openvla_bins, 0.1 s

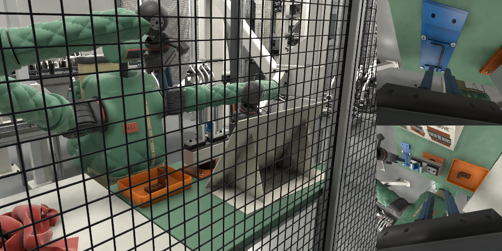R -64 -119 958, 16 78 61, -30 62 -72, 26. L 216 49 1340, -17 86 48, -76 19 -62, 25. Camera 1310, -2 -96 -28

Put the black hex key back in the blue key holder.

128 128 128 128 128 128 61 132 112 119 128 128 128 59
